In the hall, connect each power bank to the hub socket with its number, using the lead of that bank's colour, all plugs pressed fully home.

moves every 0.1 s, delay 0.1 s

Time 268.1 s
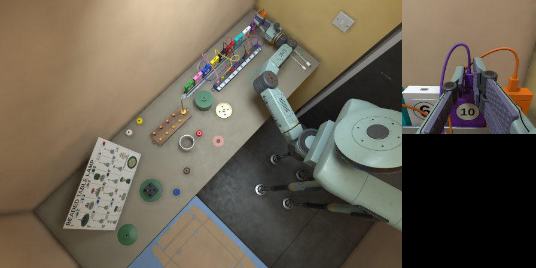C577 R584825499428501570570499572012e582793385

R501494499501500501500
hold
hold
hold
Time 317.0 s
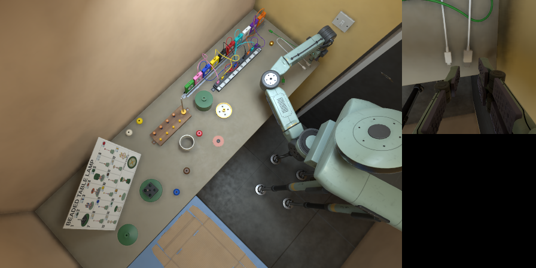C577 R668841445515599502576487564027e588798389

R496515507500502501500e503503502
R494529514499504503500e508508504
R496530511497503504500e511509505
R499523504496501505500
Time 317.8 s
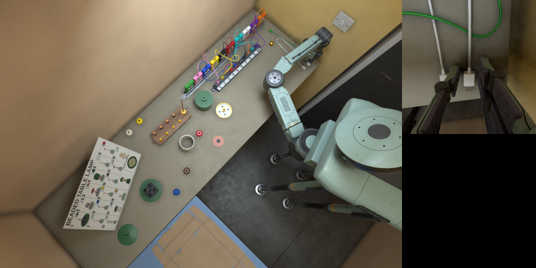C577 R666854449508600496579497561027e594802391

R500502500500500501500
hold
hold
R500502500500500500473
hold
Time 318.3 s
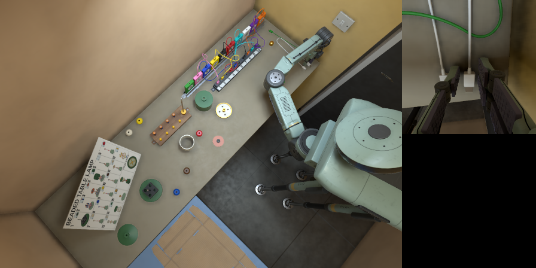C577 R666854449507600496579497561027e595801392

hold
hold
hold
hold
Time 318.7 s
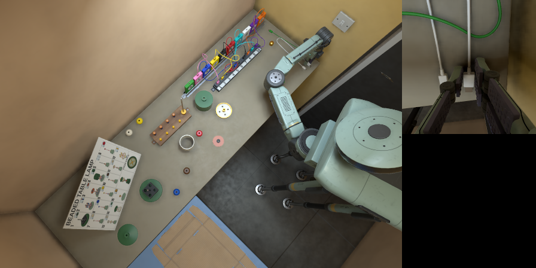C577 R666855449507600496579497561017e595801392

hold
hold
hold
hold
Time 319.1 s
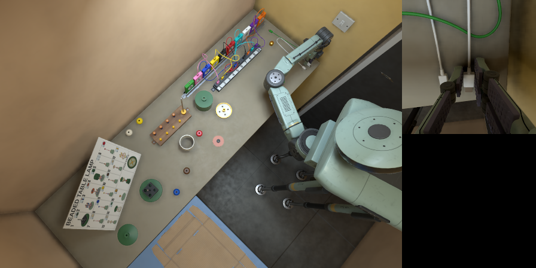C577 R666855449507600496579497561016e595802392

R497496499501500498500
R495489499503500496500
R492478500504499495500
R489470501504500497500e485487493
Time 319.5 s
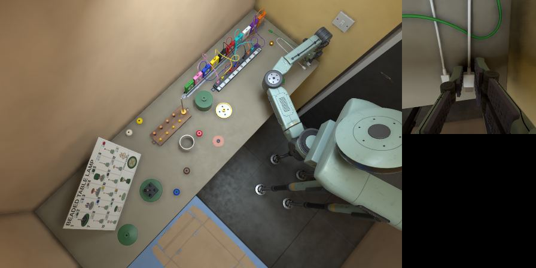C577 R665852449510600498579493561016e592801390

R484462502507499503500e489474494
R480457501510498510500e492465493
R478455500511498514500e496463493
R475457501512497515500e496463491
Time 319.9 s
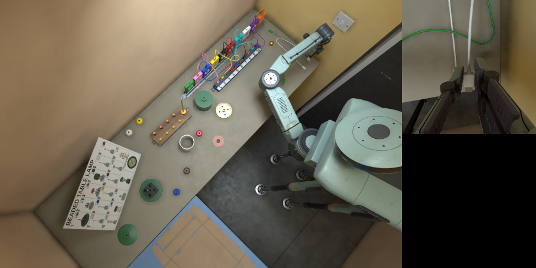C577 R657834449503599511578491561016e586788386

R471459502512497515500e493466488
R467463501512497514500e491469486
R462469500512497514500e486472482
R458475498512498514500e481476479
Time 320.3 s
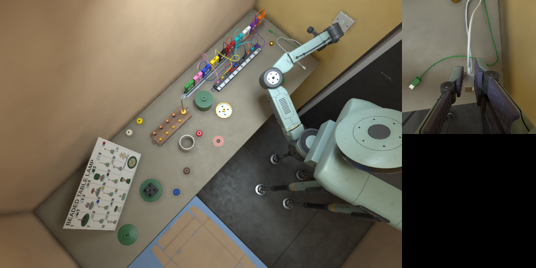C577 R644817450481594529577496564016e581774380

R454483496513498514500e477482477
R451491495513497514500e474486474
R452498492512497513500
R453502489512498513500
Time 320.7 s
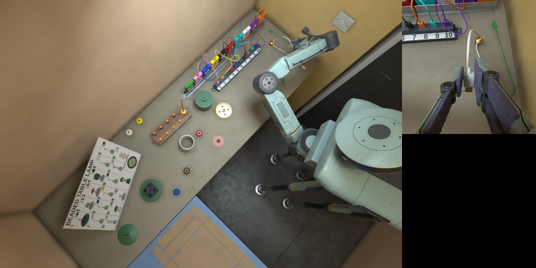C577 R623811448461580546575499566016e570767369

R453507486513498514500
R454510483513498514500
R458513480513498513500e476505474
R460514477513498513500e477513477
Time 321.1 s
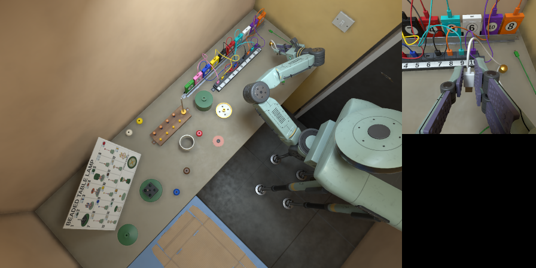C577 R603814441446560559574500568016e559767356

R461516476513498513500e481511478
R461518477513497513500
R460520482513498513500
R460521490513498513500
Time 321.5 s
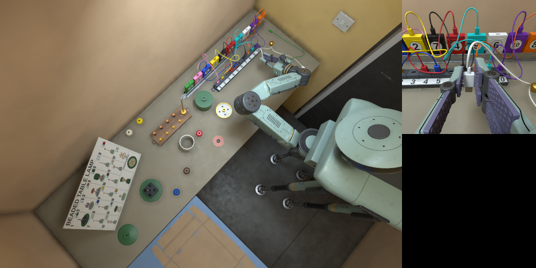C577 R588820432436539566572501570016e552770349

R463522505514498513500
R467523517513499512500
R476519519508500507500
R484514516
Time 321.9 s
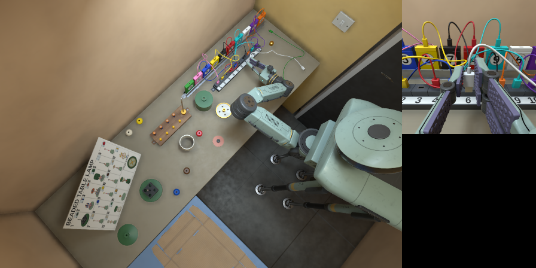C577 R571830433429512569570500571016e550777348

R487511514
R487511513499500500500
R490511510
R494509506500500500500e501502503
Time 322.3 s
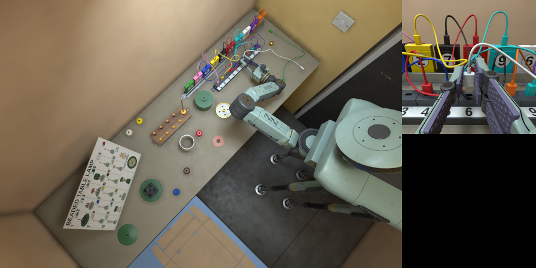C577 R564837440429509570570500572016e549782350

R498505503
hold
hold
hold
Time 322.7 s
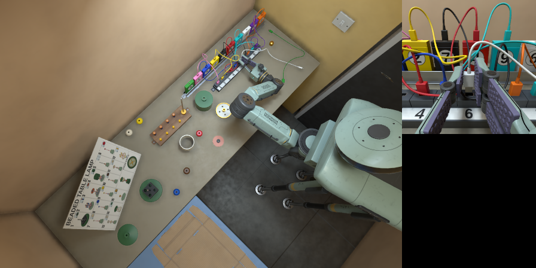C577 R563839441429508570570500571016e550782351

hold
hold
hold
hold
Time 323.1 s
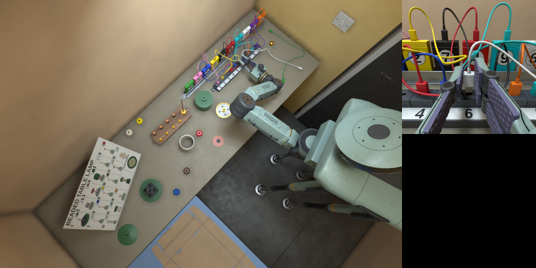C577 R563839441429509570570500571016e550782351

hold
hold
hold
hold
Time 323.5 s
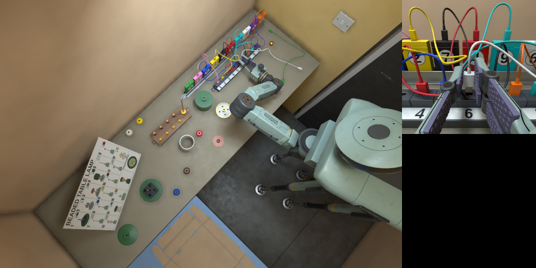C577 R563839441429509570570500571016e550782351

hold
hold
hold
hold
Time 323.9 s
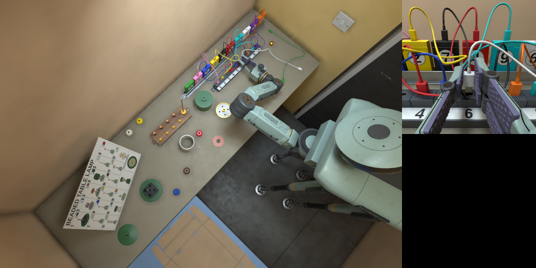C577 R563839441429509570570500571016e550782351

R500502501501500500500
R500504502501500501500
R500503499501500501500
R501500495
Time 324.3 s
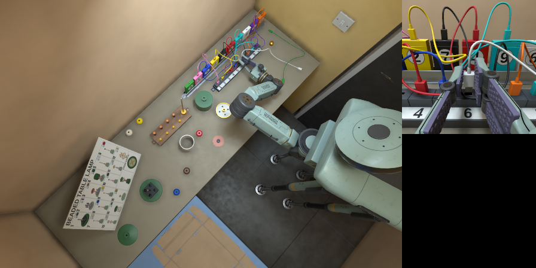C577 R563840442429507570570500571016e550783352

R501499494
R500500495
R499500501
R499499506
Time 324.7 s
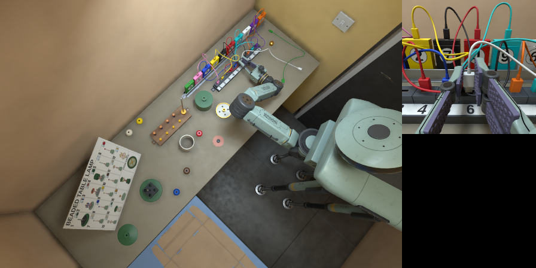C577 R563840440429507570570499571016e549783351

R500499506
hold
R500500500
hold
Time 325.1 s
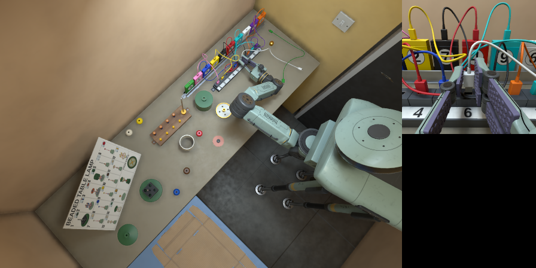C577 R563839442429507570570499571016e550783352

hold
R500500500499500499500
R500501499
R500503499499499499500
R500505500
